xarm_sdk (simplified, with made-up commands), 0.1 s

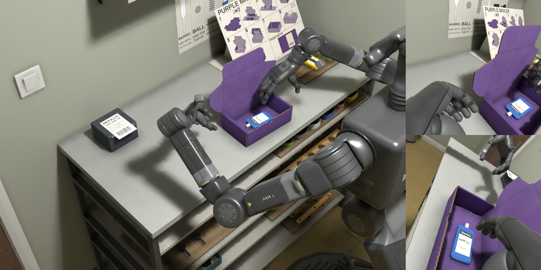R 455 -85 1004, 0 0 -100, 36 93 0, 96, tips 15 -20 118, 22 114 119, 4 114 121, -12 115 117, -28 111 97. L 503 207 1036, -31 -64 -70, -90 43 0, 45, tips 15 -17 124, 21 -77 125, 4 -77 125, -12 -78 122, -28 -79 109. Base. Camera -442 1069 2177, 55 -48 -68, -68 -73 -3
right.set_servo_cartesian([455.0, -84.9, 1004.5, -180.0, 0.1, 159.2])
right.set_gripper_position(850)
right.move_thumb(15.4, -20.5, 118.0)
right.move_index(21.6, 113.9, 119.4)
right.move_middle(4.0, 114.4, 120.7)
right.move_ring(-12.4, 115.1, 117.2)
right.move_little(-28.2, 111.3, 97.4)
left.set_servo_cartesian([503.1, 206.8, 1036.5, 179.8, -45.2, -115.2])
left.set_gripper_position(397)
left.move_thumb(14.6, -16.8, 124.3)
left.move_index(21.2, -76.7, 125.3)
left.move_middle(3.9, -76.7, 125.3)
left.move_ring(-12.3, -77.6, 121.6)
left.move_little(-27.9, -79.2, 109.4)
base.move(0.0, 0.0, 0.0)

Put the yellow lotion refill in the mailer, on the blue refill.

right.set_servo_cartesian([446.6, -127.7, 1005.3, -180.0, 0.1, 149.2])
right.move_thumb(15.3, -20.4, 118.1)
right.move_index(21.5, 114.0, 119.4)
right.move_middle(4.1, 114.1, 120.6)
right.move_ring(-12.3, 115.3, 117.2)
right.move_little(-28.7, 112.3, 96.8)
left.set_servo_cartesian([503.1, 206.9, 1036.3, 179.8, -45.2, -115.2])
left.set_gripper_position(396)
left.move_thumb(14.8, -17.3, 124.3)
left.move_index(21.2, -76.8, 125.3)
left.move_middle(3.9, -76.8, 125.3)
left.move_ring(-12.3, -77.3, 121.6)
left.move_little(-27.9, -79.4, 109.3)
base.move(0.2, -0.1, 0.0)
